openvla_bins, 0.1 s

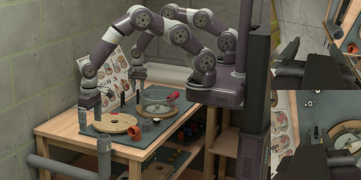R 15 -1 2340, 3 90 44, 97 8 -21, 35. L -177 130 1708, 0 94 34, 47 -30 83, 94. Base. Camera 876, 0 -94 -34

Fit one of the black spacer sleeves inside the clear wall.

128 128 128 128 128 128 96 128 128 128 128 128 128 255 128 128 128
